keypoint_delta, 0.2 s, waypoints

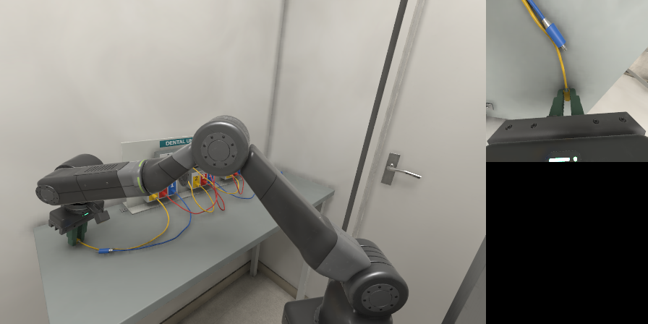R -433 432 517, -29 95 11, -35 0 -94, 11. Base. Camera 1298, 2 31 95, 100 -8 0

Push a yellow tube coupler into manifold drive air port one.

R511479507497500490504500511 B500500500
